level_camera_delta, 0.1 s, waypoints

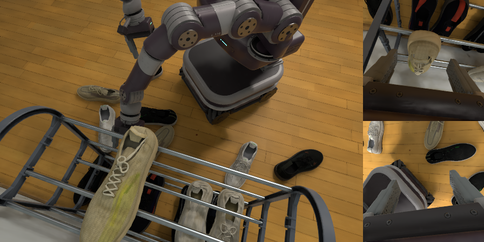R -129 608 593, 21 93 -29, -96 25 11, 94. L -203 759 262, -17 80 -58, 96 -1 -29, 94. Camera 1063, 0 90 44, 100 0 0

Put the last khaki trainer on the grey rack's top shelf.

R500500500 L490546461500500500500
